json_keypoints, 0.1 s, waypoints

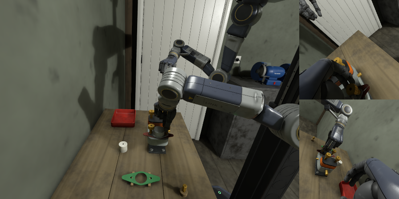R 395 -258 223, 16 26 -95, 48 82 31, 29, tips 15 25 124, 24 69 125, 6 68 125, -10 41 66, -21 39 60. L 429 38 113, 0 0 -100, 8 100 0, 17, tips 12 -31 124, 23 -64 125, 6 -62 125, -10 -40 61, -21 -40 55. Base. Camera 534 518 430, -6 -92 -39, -100 4 6
{"right": {"points": [376.3, -289.4, 336.9, 383.5, -277.6, 215.3, 406.7, -237.6, 230.2], "thumb": [15.1, 25.0, 124.4], "index": [23.6, 68.8, 125.3], "middle": [6.0, 68.4, 125.4], "ring": [-10.1, 40.7, 66.3], "little": [-20.8, 38.8, 59.6]}, "left": {"points": [428.3, 38.5, 232.8, 430.1, 56.7, 112.8, 427.2, 20.1, 112.8], "thumb": [12.4, -31.4, 123.8], "index": [23.3, -63.9, 125.2], "middle": [6.2, -62.1, 124.7], "ring": [-9.8, -39.9, 61.3], "little": [-21.1, -39.9, 55.2]}, "base": [0.0, 0.0, 0.000]}

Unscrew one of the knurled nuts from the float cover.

{"right": {"points": [376.3, -289.4, 337.2, 383.6, -278.3, 215.5, 407.2, -238.0, 230.4], "thumb": [15.1, 24.7, 124.4], "index": [24.1, 68.8, 125.4], "middle": [5.9, 68.6, 125.5], "ring": [-10.2, 40.0, 66.2], "little": [-20.9, 38.7, 60.5]}, "left": {"points": [426.7, 37.2, 233.3, 422.8, 47.8, 113.3, 431.0, 27.0, 113.3], "thumb": [18.6, -53.4, 115.8], "index": [21.7, -53.8, 122.2], "middle": [5.9, -53.3, 121.1], "ring": [-9.9, -40.0, 60.1], "little": [-21.0, -40.0, 53.6]}, "base": [0.0, 0.3, -0.001]}
